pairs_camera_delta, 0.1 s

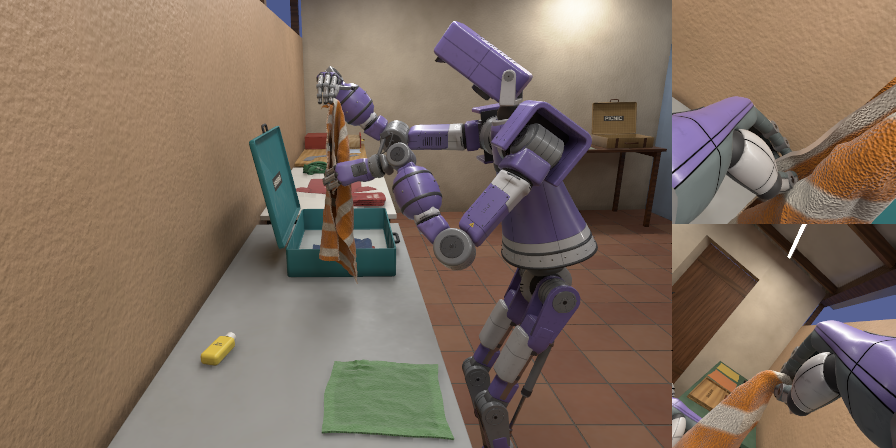R -19 -354 1415, -7 88 -48, -1 -48 -88, 0, tips 16 46 121, 19 61 126, 4 57 124, -13 52 122. L -10 -134 1417, -49 20 85, 83 -17 53, 13, tips 15 -34 124, 21 -61 125, 4 -62 125, -12 -60 122. Base. Camera 683, -2 -96 -28

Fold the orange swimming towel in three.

R: position x=+0 y=+0 z=+0 thumb thumb_x=+3 thumb_y=+24 thumb_z=-13 index index_x=+1 index_y=-22 index_z=-10 middle middle_x=+0 middle_y=-8 middle_z=-4 ring ring_x=+0 ring_y=+0 ring_z=+0 | L: position x=+0 y=-1 z=+3 grip=-6 thumb thumb_x=+0 thumb_y=-2 thumb_z=+1 index index_x=+0 index_y=+4 index_z=+0 middle middle_x=+0 middle_y=+5 middle_z=+0 ring ring_x=+0 ring_y=+5 ring_z=+0 | base forward=+0 left=+0 turn_left=+0.0
